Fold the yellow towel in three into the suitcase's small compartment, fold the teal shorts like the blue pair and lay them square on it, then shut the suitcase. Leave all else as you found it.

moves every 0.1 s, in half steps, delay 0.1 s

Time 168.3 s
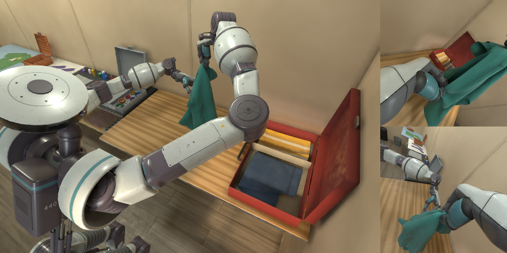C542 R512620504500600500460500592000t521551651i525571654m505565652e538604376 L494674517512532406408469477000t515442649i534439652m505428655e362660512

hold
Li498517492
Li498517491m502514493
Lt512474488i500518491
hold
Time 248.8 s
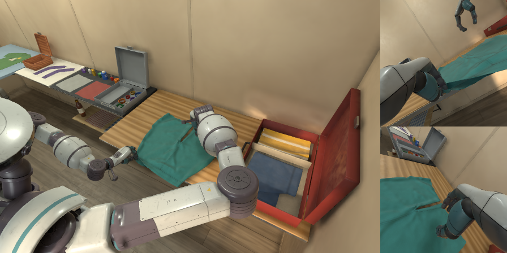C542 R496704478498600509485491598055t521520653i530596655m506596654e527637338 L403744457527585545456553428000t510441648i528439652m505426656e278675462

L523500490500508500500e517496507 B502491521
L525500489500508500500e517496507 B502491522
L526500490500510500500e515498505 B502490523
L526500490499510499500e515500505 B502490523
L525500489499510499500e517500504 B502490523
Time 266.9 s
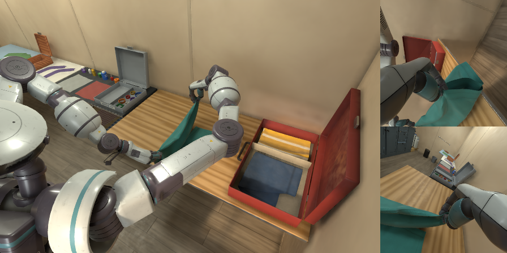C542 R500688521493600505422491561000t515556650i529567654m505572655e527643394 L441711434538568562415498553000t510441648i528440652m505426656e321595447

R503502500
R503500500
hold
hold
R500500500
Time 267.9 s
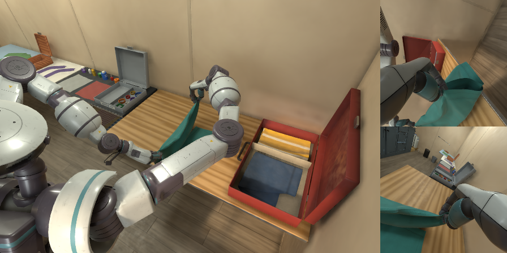C542 R500688521493600505422491561000t515556650i529567654m505572655e527643394 L441711434538569562415498553000t510441648i528440652m505426656e321595447

hold
hold
hold
hold
hold
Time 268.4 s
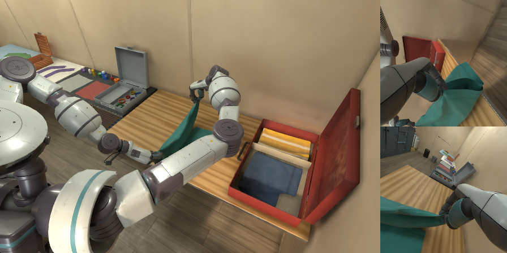C542 R500688521493600505422491561000t515556650i529567654m505572655e527643394 L441711434538569562415498553000t510441648i528440652m505426656e321595447

hold
hold
R518508490501500501500 L512506492507508507500e523498498
R532518479504500504500 L522512486512516513500e544494495
R543528473504500504500 L529514482513518515500e554488492
R543530473504500504500 L529514482513518515500e557484489
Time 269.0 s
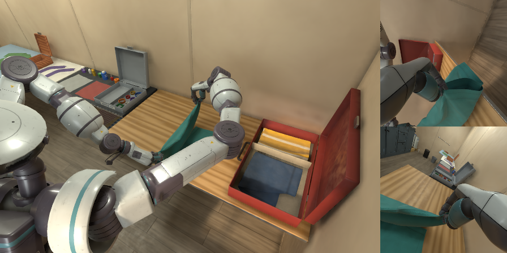C542 R506691518491599507422488561000t515556650i529567654m505572655e530645389 L445713432538567564421488560000t510441648i528440652m505426656e329594446

R540534475504498504500 L527514482515516514500e563484487
R535534477505498506500 L525514483515516514500e562484485
R537542475 L525518483513518515500e563490484
R540544475503500503500 L527522482513518515500e565488482
R541546474503500503500 L527524482513516515500e566490481
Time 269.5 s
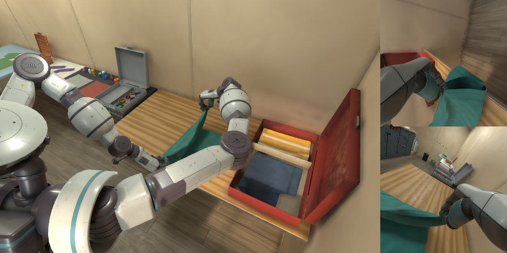C542 R516702511487599511422483560000t515556650i529567654m505572655e534651382 L452718427540564566434470569000t510441648i528440652m505426656e345590442

R541550474 L525526483515516516500e568494480
R538548477501498501500 L525526483515516516500e568494477
R538548477 L524528484513516515500e568494474
R538552477500500503500 L521530484513516515500e568496471
R537548475 L522528486515516516500e567494470
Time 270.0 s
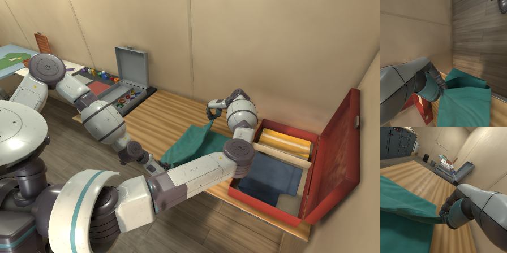C542 R527715505484598512422480559000t515556650i529566654m505572655e535657378 L459726423541561568451452573000t510441648i528440652m505426656e364589437

R537550475501498501500 L521528484515516516500e567494467
R537546478 L519526486516514515500e567496464
R534546478 L518526487515514516500e566498463
R532544479501500501500 L516524488515514516500e563496460
R532542479 L515522490513514515500e561494457
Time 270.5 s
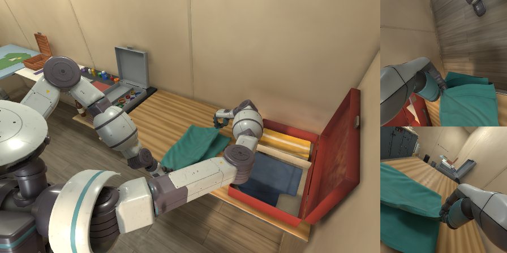C542 R537728499482598513422478558000t515556650i529566654m505572655e535662376 L465733420542557571470435570000t510441648i528440652m504426656e382588427

R531540481 L513522488515516516500e555496459
R529532482501498501500 L515518492515514516500e538514480
R529532482 L512520492515514516500e518538508
R528532483 L510520494515514516500e510546518
R525530486501500501500 L507518493513514515500e506546519
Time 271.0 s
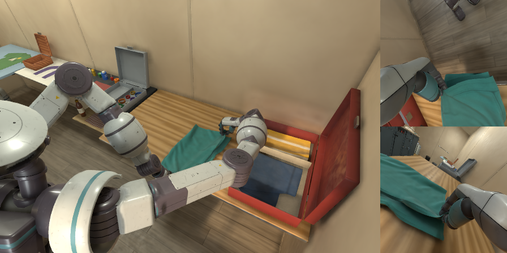C542 R545738494481597514421477557000t515556650i529566654m505572655e534667377 L468738418543554572491423563000t510441648i528441651m504426656e390594425

R515518490 L504512496509508510500e504532513
R504506496 Le501510504
R500498500
hold
L500500500
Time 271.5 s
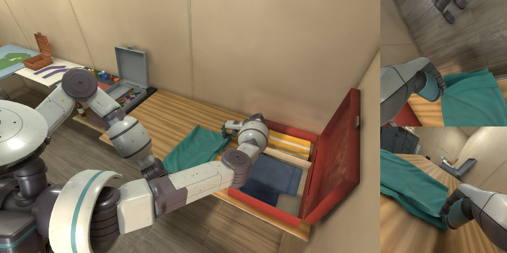C542 R547740493480597514422476557000t515556650i529566654m505572655e533668377 L469740417543553573497420560000t510441648i528441651m504426656e391598426

hold
R500500503
hold
hold
hold
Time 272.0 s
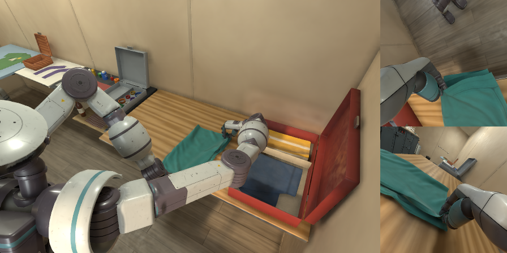C542 R547740493480597514422476557000t515556650i529566654m505572655e533668377 L469740417543553573497420560000t510441648i528441651m504426656e391598426

Rt510524489i499479490m502487494 Lt514479491i501512494m502516493
R500500500t508510496i500490495m502493496 Lt513493498i501502498m502510495
Rt505493502i498504500m501499499 Lt511510503i502491502m501504497
Rt504487503i496510501m500501499 Lt511516505i501487503m501502498
Rt506485504i497509501m500501499 Lt513518506i501484505
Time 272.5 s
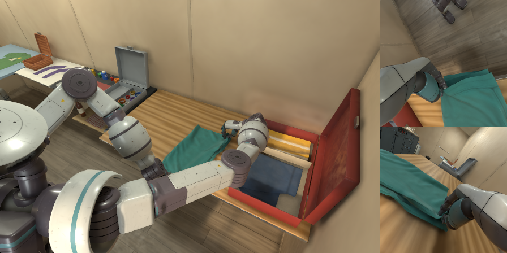C542 R547740493480597514422476557004t520547652i531571654m506572654e533668377 L469740417543553573497420560001t517451651i530432653m506427655e391598426

Rt504489503i498506501m500502500 Lt513516505i501486504m500502498
Rt501495501m500503501 Lt503507501i500494501m500498499
R500502500t499496500i500504500m500505500 L500502500t499503499i500497499m500496500e491514514
R501502499t499499499i501502500m500503500 Lt497500499i500500499m500497501e485522522
R501504499t499496500i501505500m500505500 Lt498503500i500497500m500495501e485524522
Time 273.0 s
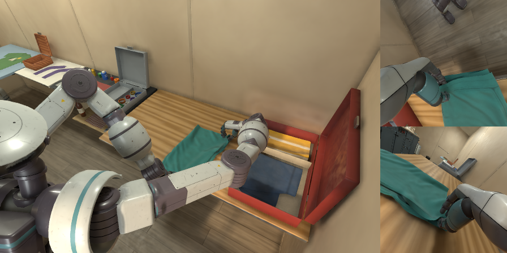C542 R547741493480597514422476557018t522538653i530577655m506577654e533668377 L469740417543553573497420560017t523461653i530423654m506424654e389601429

Rt500499500i500502500m500502500 L500502500
R501502499t500496500i500504500m500505500 L501504501501500499500t499506500i500494500m500494500e486520518
R506500498t500498500i500502500m500502500 L498502494t500502500i500498500m500498500e482524522
R509496495t500495500i500505500m500505500 L491496487t500504500i500496500m500496500e480518520
R510486494t500493500i500507500m500507500 L488492481e482518519
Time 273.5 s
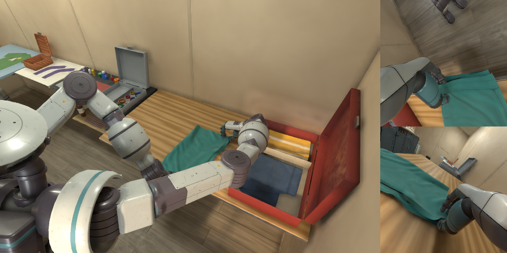C542 R548741492480597514422476557027t521534653i530582655m506582654e533668377 L468740416544553573496420560027t521466653i530418655m506418655e385606433

R512482492 L487494479e483520517
R512474492t500496500 L487492479e482514516
R512468492 L487494477e485520516
R512456492 L487492479e484518515
R510448494e514476485 L487492479e487518512
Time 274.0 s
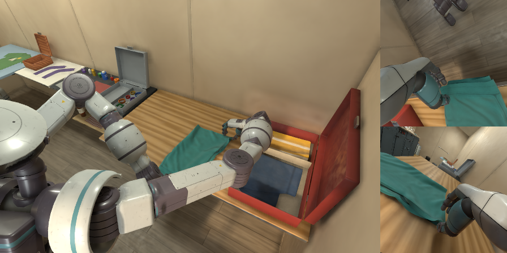C542 R552732490480597514422476557039t521528653i530588655m506588654e535664375 L464739410544553573497420560032t521468653i530416655m506416655e381611438

R510458491 L484496476e488526513
R514448495 L490488482e488516511
R509480492 L490500482e492522509
R503494497 L495500491e495512507
L500498500e497500500
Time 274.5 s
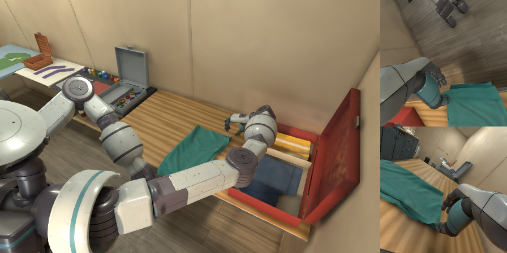C542 R554724489480597514422476557039t521528653i530588655m506588654e537660373 L462737406544553573496420560032t521468653i530416655m506416655e378616440

Le500498500
hold
hold
hold
R500500500 L503500500
